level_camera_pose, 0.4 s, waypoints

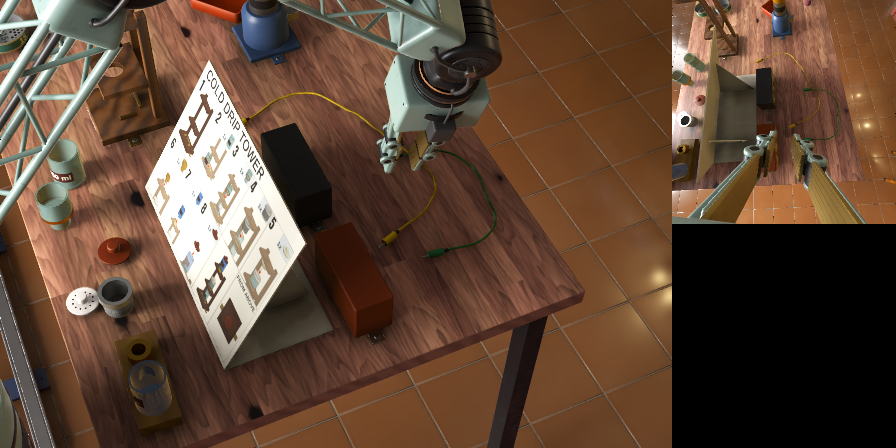R 94 1270 1117, -17 95 26, 97 12 20, 30. Camera 1578, 0 79 61, 100 1 0
R524817529483595526597512520030

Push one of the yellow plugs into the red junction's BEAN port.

R524825538475595520579509561030
